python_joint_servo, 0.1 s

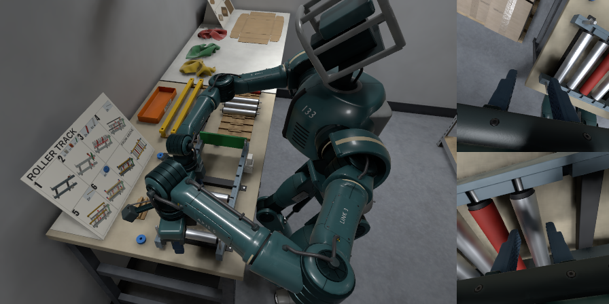R joints 82 -1 -90 69 -86 89 82, 437 79 70, -19 3 -98, -22 -98 1, 37. L joints 110 64 -97 99 101 -100 35, 448 344 231, 0 0 -100, 0 -100 0, 45. Torso joints 378. Base. Camera 338 681 843, 0 -71 -70, -100 0 0
right.servo_j([1.432, -0.020, -1.570, 1.201, -1.508, 1.559, 1.438])
right.gripper.move(0.037)
left.servo_j([1.926, 1.113, -1.692, 1.723, 1.756, -1.744, 0.619])
left.gripper.move(0.045)
torso.move(0.378)
base.move(0.000, 0.000, 0.000)

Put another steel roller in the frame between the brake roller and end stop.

right.servo_j([1.495, 0.009, -1.525, 1.246, -1.454, 1.623, 1.463])
